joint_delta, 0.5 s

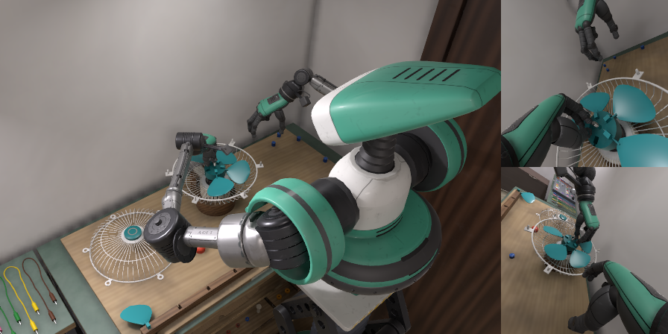R joints 43 42 -32 87 77 -76 -37, 529 -207 233, 0 1 -100, 50 87 1, 78, tips 15 0 124, 23 93 125, 6 93 125, -10 40 65, -22 39 59. L joints 57 27 -64 80 65 -49 -10, 566 6 189, 10 -9 -99, -60 79 -13, 0, tips 15 -40 124, 24 -55 125, 6 -51 124, -10 -42 56, -22 -42 51. Torso joints 399. Base. Camera -349 637 1159, 56 -49 -67, -64 -77 4

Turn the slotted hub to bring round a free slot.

R500500500499500500500501t500500500m500500500r500500499l500500500 L527431533345714415132501t503487496i496513495m500502499r500501500l501500500 B500500500
